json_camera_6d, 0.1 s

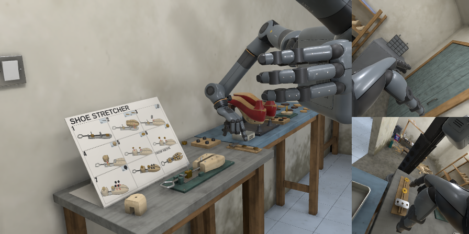R 257 85 1443, 5 98 21, 57 15 -81, 70, tips 17 -12 122, 29 104 124, 6 44 75, -13 40 67. L 146 -76 469, -88 1 47, 45 -23 86, 96, tips 17 13 122, 29 -106 123, 6 -107 125, -18 -107 121. Base. Camera 465, -6 -97 -22
{"right": {"position": [0.257, 0.085, 1.443], "rotation": [0.823, -0.164, 0.544, 0.566, 0.148, -0.811], "gripper": 0.070, "thumb": [0.017, -0.012, 0.122], "index": [0.029, 0.104, 0.124], "middle": [0.006, 0.044, 0.075], "ring": [-0.013, 0.040, 0.067]}, "left": {"position": [0.146, -0.076, 0.469], "rotation": [-0.118, -0.972, -0.201, 0.453, -0.233, 0.861], "gripper": 0.096, "thumb": [0.017, 0.013, 0.122], "index": [0.029, -0.106, 0.123], "middle": [0.006, -0.107, 0.125], "ring": [-0.018, -0.107, 0.121]}, "base": [0.000, 0.000, 0.000]}

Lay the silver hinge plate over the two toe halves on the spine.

{"right": {"position": [0.258, 0.092, 1.443], "rotation": [0.818, -0.159, 0.553, 0.573, 0.137, -0.808], "gripper": 0.051, "thumb": [0.017, 0.004, 0.122], "index": [0.028, 0.094, 0.125], "middle": [0.006, 0.043, 0.075], "ring": [-0.013, 0.040, 0.067]}, "left": {"position": [0.146, -0.076, 0.469], "rotation": [-0.118, -0.972, -0.201, 0.453, -0.233, 0.861], "gripper": 0.096, "thumb": [0.017, 0.013, 0.122], "index": [0.029, -0.106, 0.124], "middle": [0.006, -0.107, 0.125], "ring": [-0.018, -0.107, 0.121]}, "base": [0.000, 0.000, 0.000]}
